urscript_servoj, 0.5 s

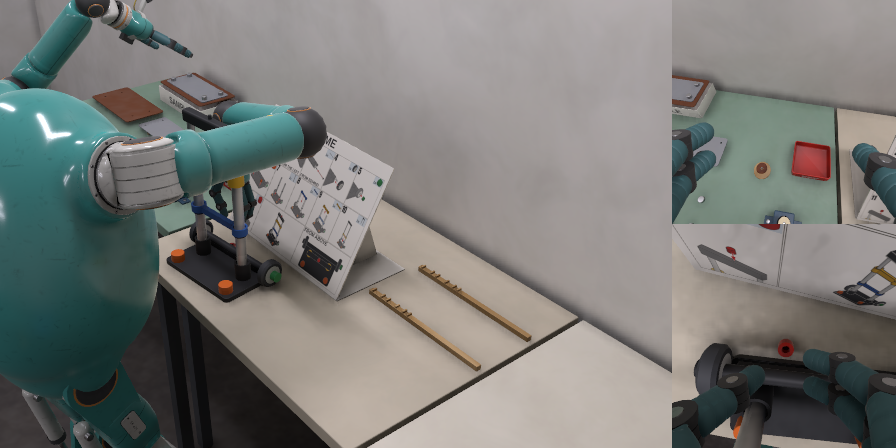R joints 89 30 -86 90 88 -75 164, 419 2 849, -5 2 -100, 7 -100 -2, 28, tips 0 -23 146, 12 22 147, -12 22 147. L joints 49 55 -1 120 51 -97 122, 539 298 1143, 77 -9 -63, -11 -99 0, 105, tips 0 62 146, 12 -60 146, -12 -60 146. Torso joints 483. Base. Camera -711 -1228 1823, 66 54 -52, 63 -77 -1
servoj([1.5550, 0.5209, -1.4983, 1.5721, 1.5397, -1.3142, 2.8687]) # right
rq_move(198) # right
set_thumb([0.000, -0.023, 0.146]) # right
set_index([0.012, 0.022, 0.147]) # right
set_middle([-0.012, 0.022, 0.147]) # right
servoj([0.8559, 0.9602, -0.0111, 2.0937, 0.8819, -1.6898, 2.1301]) # left
rq_move(43) # left
set_thumb([0.000, 0.062, 0.146]) # left
set_index([0.012, -0.060, 0.146]) # left
set_middle([-0.012, -0.060, 0.146]) # left
set_torso([0.483])
set_base([0.000, 0.000, 0.0000])

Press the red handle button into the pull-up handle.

servoj([1.5269, 0.5028, -1.5137, 1.5625, 1.5077, -1.2916, 2.8767]) # right
set_index([0.012, 0.023, 0.147]) # right
set_thumb([0.000, 0.062, 0.145]) # left
set_index([0.012, -0.060, 0.147]) # left
set_middle([-0.012, -0.060, 0.147]) # left
set_base([0.000, 0.000, 0.0001])
